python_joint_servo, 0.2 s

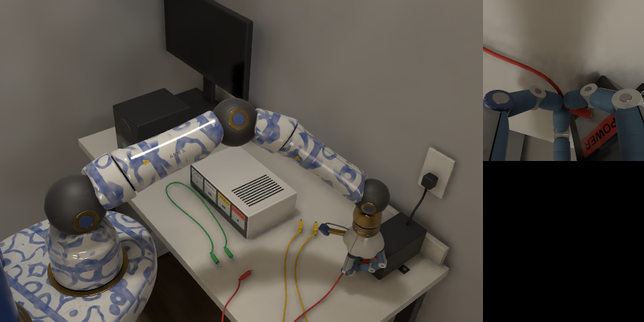R joints 22 69 -45 68 57 58 -62, 511 -414 38, 13 -1 -99, 97 -20 13, 4, tips 0 -10 133, 10 3 133, -10 3 133. Torso joints 529. Base. Camera -365 -647 1000, 66 44 -61, 59 -81 4
arm.servo_j([0.380, 1.211, -0.777, 1.186, 0.989, 1.010, -1.085])
arm.gripper.move(0.004)
arm.move_thumb(0.000, -0.010, 0.133)
arm.move_index(0.010, 0.003, 0.133)
arm.move_middle(-0.010, 0.003, 0.133)
torso.move(0.529)
base.move(0.000, 0.000, 0.000)

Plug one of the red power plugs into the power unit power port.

arm.servo_j([0.391, 1.236, -0.778, 1.121, 0.982, 1.030, -1.047])
arm.gripper.move(0.000)
arm.move_thumb(0.000, -0.008, 0.132)
arm.move_index(0.007, 0.004, 0.132)
arm.move_middle(-0.008, 0.004, 0.132)
